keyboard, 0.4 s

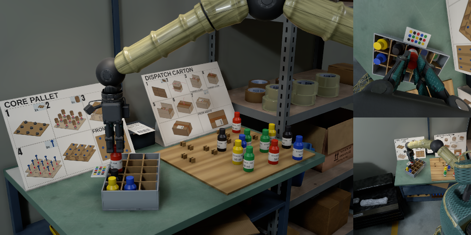R -191 519 1226, 1 100 0, -2 0 100, 20. Base. Camera 670, 0 33 94, 100 0 0

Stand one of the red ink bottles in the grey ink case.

> f46 x5
